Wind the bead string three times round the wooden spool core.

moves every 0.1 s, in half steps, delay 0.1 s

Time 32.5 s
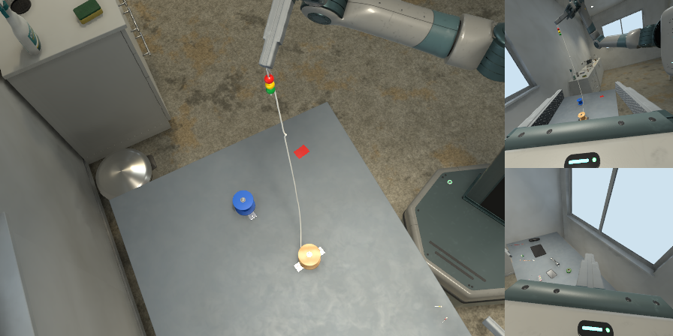C566 R485683377469542415406500534000e518735460 L597767292438507578578516561128e692822269

hold
hold
hold
R506496499
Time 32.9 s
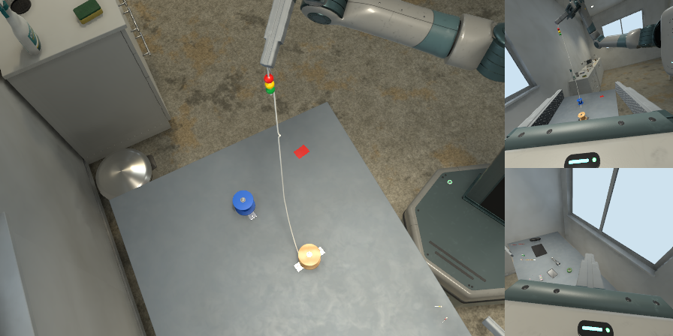C566 R486683378469542415406500534000e518735460 L597767292438507578578516561128e692822269

R507496497
hold
R506496499
hold
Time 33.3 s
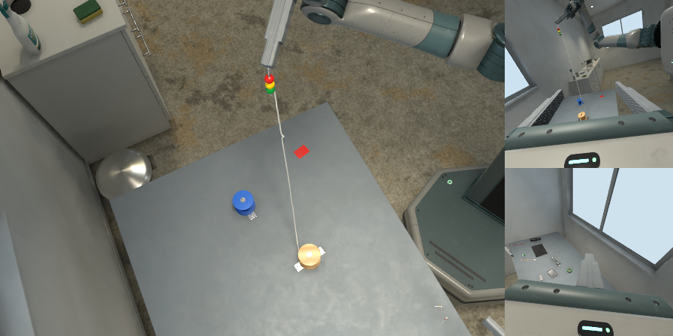C566 R486683377469542415406500534000e518735460 L597767292438507578578516561128e692822269

hold
hold
hold
hold
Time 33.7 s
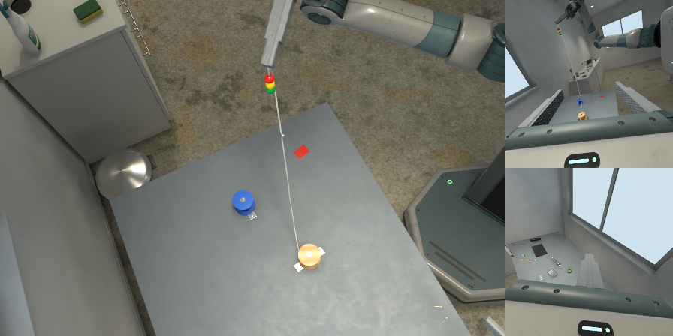C566 R486683377469542415406500534000e518734460 L597767292438507578578516561128e692822269

hold
hold
hold
hold
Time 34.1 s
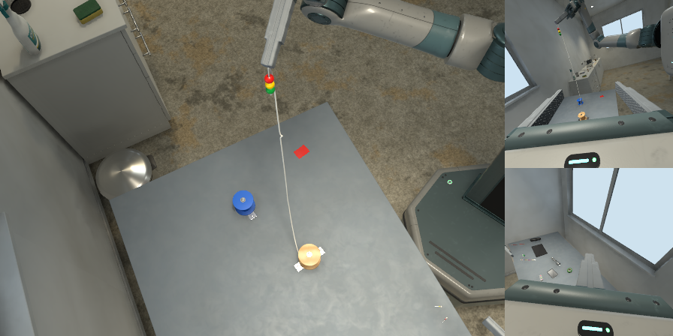C566 R486683377469542415406500534000e518734460 L597767292438507578578516561128e692822269

hold
R529500508500496500500
R557502513501488498500
R596504514503478500500
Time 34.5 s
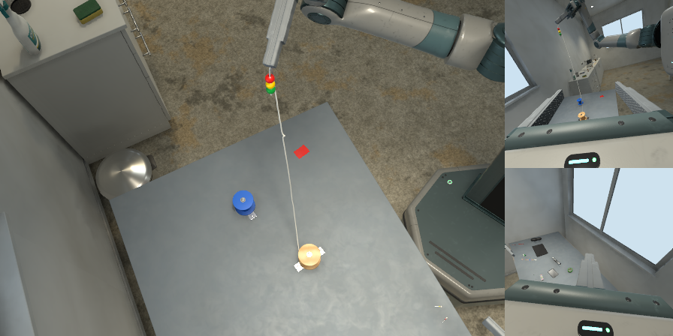C566 R488683378471542414405500532000e518735460 L597767292438507578578516561128e692822269

R623504506504470501500
R640502489504464501500
R646500471506458499500
R640498448506454499500
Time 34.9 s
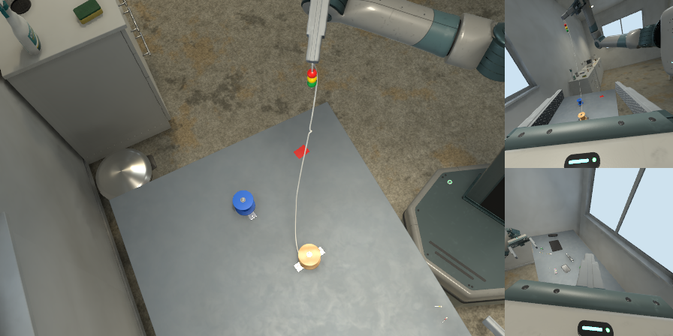C566 R509684378486544411401499516000e518735463 L597767292438507578578516561128e692822269

R633498430504454498500
R620498414503454500500
R607502402501458498500
R589504392500462500500
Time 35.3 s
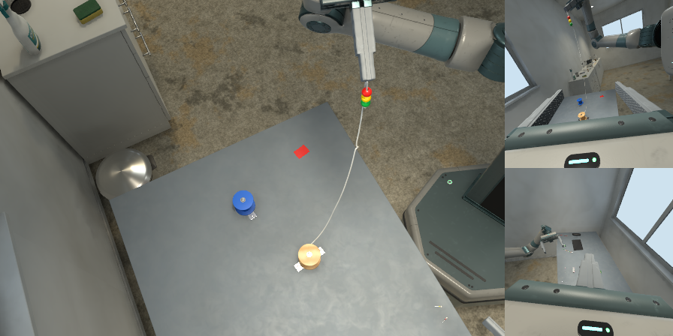C566 R531684366510546412401500489000e516733453 L597767292438507578578516561128e692822269

R573508383498468499500
R554512376498476499500
R535516371497484498500
R515516368496494499500
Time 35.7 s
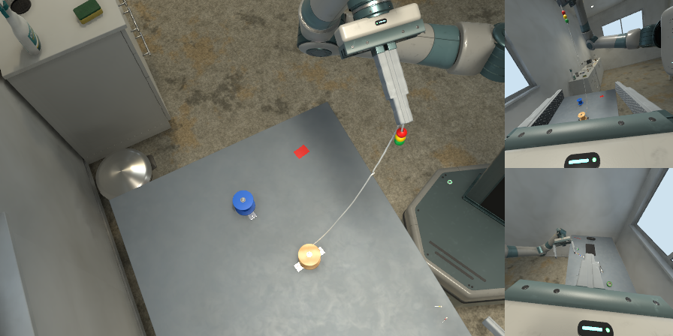C566 R542686345526546415404500471000e514733435 L597767292438507578578516561128e692822269

R496516367496500499500
R477514371496508499500
R457516374496516499500
R437516384493522500500
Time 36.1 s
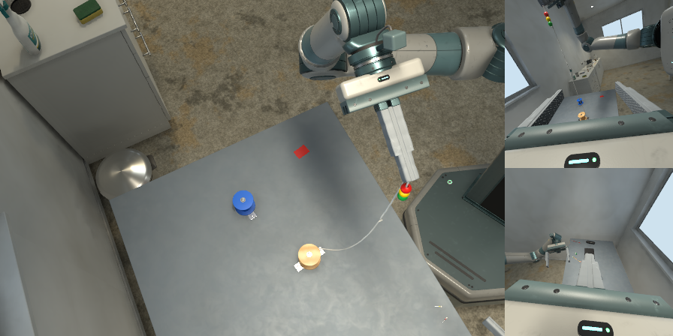C566 R539690318525544414404501472000e514734417 L597767292438507578578516561128e692822269

R422516393493526500500
R402516406494530501500
R389516418496534499500
R376516436496536499500
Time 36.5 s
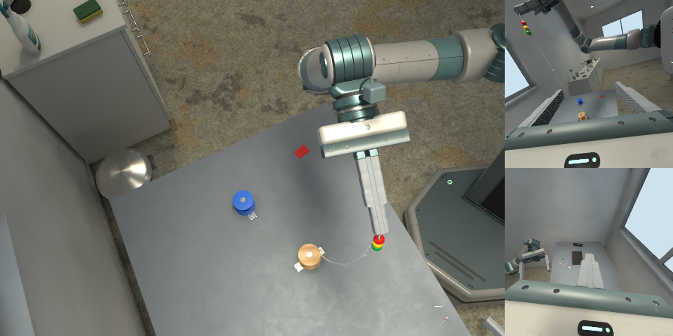C566 R526693302513542410401500485000e514735410 L597767292438507578578516561128e692822269

R366516454494538501500
R360516476496538502500
R357516497496538502500
R358514520497536500500
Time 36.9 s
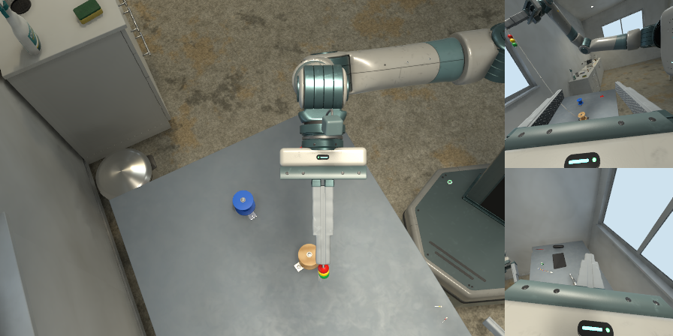C566 R503696294494540409400500507000e515735407 L597767292438507578578516561128e692822269

R361516536497536500500
R366516557499534502500
R377516572499532502500
R390514589499528502500
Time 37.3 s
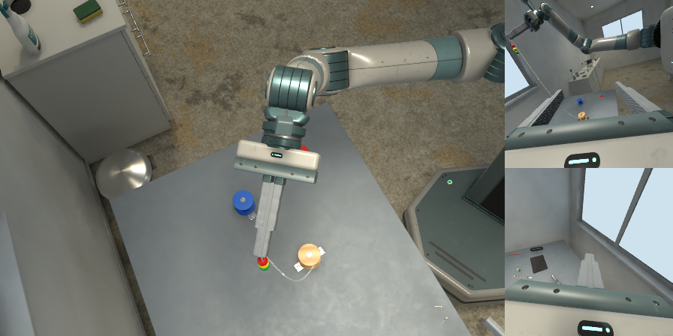C566 R478700300476539411404500527000e514737411 L597767292438507578578516561128e692822269

R404514601500524500500
R419514614502520501500
R438516622502518501500
R457516629503516500500
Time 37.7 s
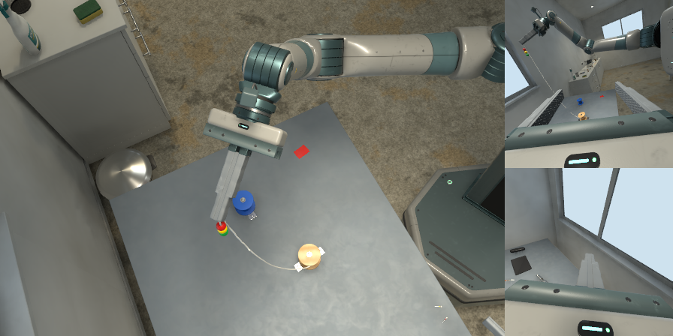C566 R461703318463539416408500540000e512739423 L597767292438507578578516561128e692822269

R474516634503512500500
R493514635503508500500
R510516635504506498500
R531516630504502498500
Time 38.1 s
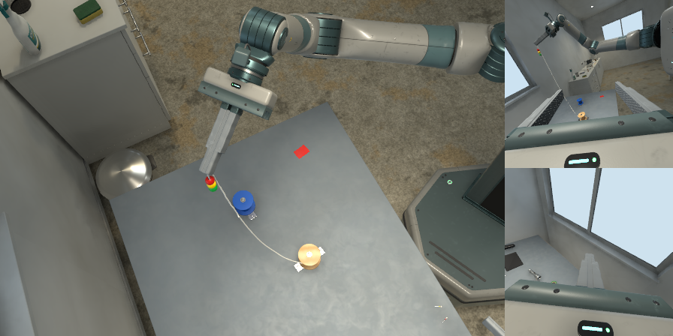C566 R456706341457540419412500547000e512743441 L597767292438507578578516561128e692822269

R548514625504498498500
R566516618505494496500
R582516610505490496500
R598516597505486496500
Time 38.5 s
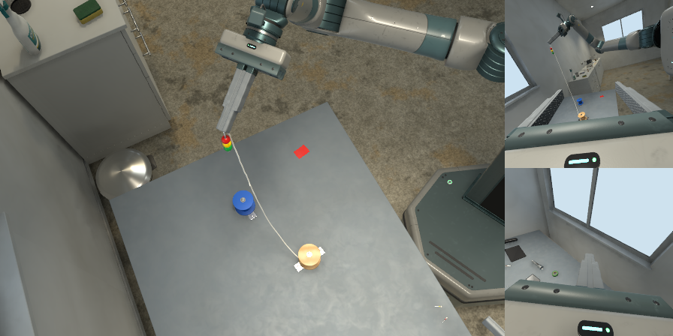C566 R464709363458543420411500546000e516747461 L597767292438507578578516561128e692822269

R609516585505482496500
R622516570507478497500
R631516554507474497500
R641516534507470497500
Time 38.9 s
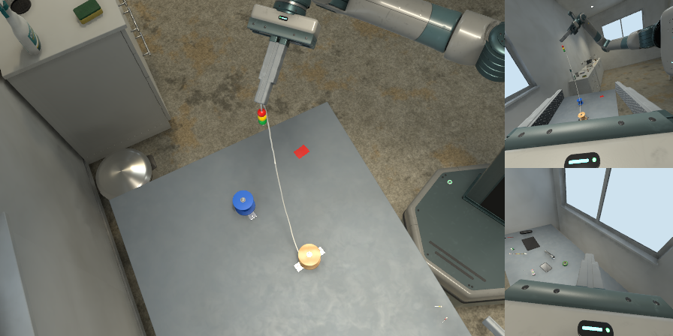C566 R483713378467545417407500537000e524749480 L597767292438507578578516561128e692822269

R645516517507466497500
R647516497507462497500
R645518478505458496500
R643516457504454498500
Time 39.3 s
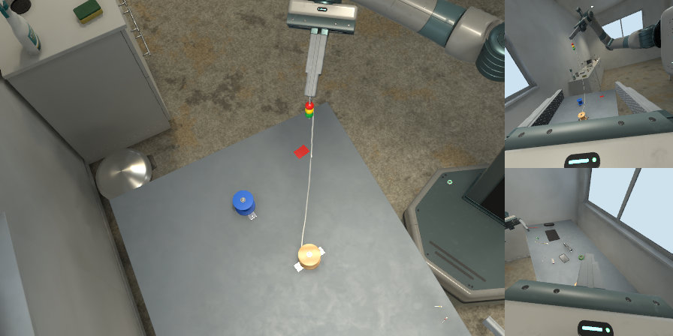C566 R508716381483549414402499518000e531749490 L597767292438507578578516561128e692822269

R638516441504452498500e475500460
R626516423503452500500
R615514410503454500500
R600514397501458498500
